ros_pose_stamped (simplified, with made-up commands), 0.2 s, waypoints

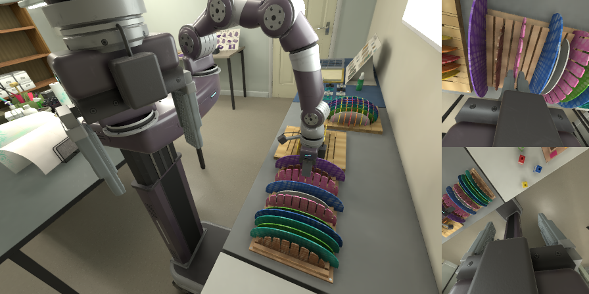R 290 -353 476, 0 0 -100, -43 -90 0, 94. L 459 88 97, 0 0 -100, -6 -100 0, 10. Base. Camera 451 -490 613, -39 72 -58, 91 39 -13
right_pose: {position: {x: 0.2901, y: -0.3529, z: 0.4762}, orientation: {x: -0.976, y: 0.219, z: 0.003, w: 0.002}}
right_gripper: {position: 0.0940}
left_pose: {position: {x: 0.4594, y: 0.0879, z: 0.0968}, orientation: {x: -1.000, y: 0.031, z: -0.001, w: 0.000}}
left_gripper: {position: 0.0101}
base: {forward: 0.0000, left: 0.0000, turn_left: 0.000}

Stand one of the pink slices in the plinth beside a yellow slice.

left_pose: {position: {x: 0.4594, y: 0.0879, z: 0.0969}, orientation: {x: -1.000, y: 0.031, z: -0.001, w: 0.000}}
left_gripper: {position: 0.0001}
base: {forward: 0.0005, left: -0.0006, turn_left: 0.000}
